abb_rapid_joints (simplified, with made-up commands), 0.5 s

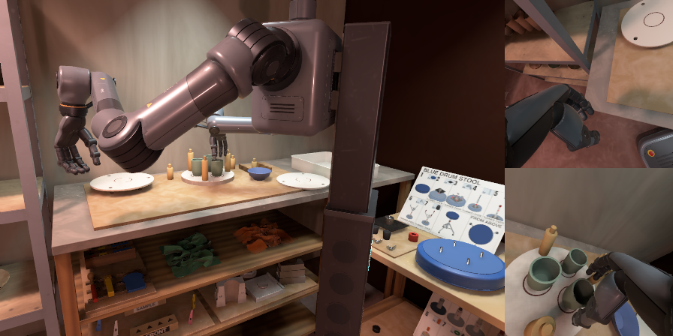R joints 11 48 -25 102 12 -97 97, 530 -414 928, -2 1 -100, 32 -95 -2, 75, tips 16 1 124, 28 92 125, 6 92 125, -17 92 121. L joints 36 38 -25 98 46 -106 46, 571 218 1022, -49 -9 -87, -85 -15 50, 31, tips 17 -23 123, 26 -71 125, 6 -70 125, -15 -71 121. Torso joints 757. Base. Camera -170 816 1240, 38 -89 -25, -92 -39 2
T_ROB_R: MoveAbsJ [11.4,47.5,-24.6,102.3,12.4,-97.1,97.5], v10, fine, tool0;
T_ROB_R: g_MoveTo 74.6;
T_ROB_R: Set_thumb [16.2,1.0,123.7];
T_ROB_R: Set_index [27.7,91.9,124.6];
T_ROB_R: Set_middle [5.6,92.2,124.7];
T_ROB_R: Set_ring [-16.7,92.3,120.7];
T_ROB_L: MoveAbsJ [36.1,37.6,-25.3,97.7,46.2,-106.0,46.3], v10, fine, tool0;
T_ROB_L: g_MoveTo 30.9;
T_ROB_L: Set_thumb [16.8,-22.9,123.4];
T_ROB_L: Set_index [25.7,-70.7,124.8];
T_ROB_L: Set_middle [5.6,-70.0,124.8];
T_ROB_L: Set_ring [-14.7,-71.0,121.3];
Set_torso [756.6];
Set_base [0.0,0.0,0.0];

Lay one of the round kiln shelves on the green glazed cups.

T_ROB_R: MoveAbsJ [13.5,41.8,-13.7,110.5,27.2,-112.7,99.7], v200, fine, tool0;
T_ROB_R: g_MoveTo 74.7;
T_ROB_R: Set_thumb [16.3,0.7,123.6];
T_ROB_R: Set_index [27.7,92.2,124.6];
T_ROB_R: Set_middle [5.6,92.5,124.7];
T_ROB_R: Set_ring [-16.3,93.0,120.5];
T_ROB_L: MoveAbsJ [36.1,37.6,-25.3,97.7,46.4,-106.2,46.4], v10, fine, tool0;
T_ROB_L: g_MoveTo 31.7;
T_ROB_L: Set_thumb [16.8,-22.4,123.5];
T_ROB_L: Set_index [25.6,-70.3,124.9];
T_ROB_L: Set_middle [5.6,-70.3,124.9];
T_ROB_L: Set_ring [-15.2,-71.4,121.3];
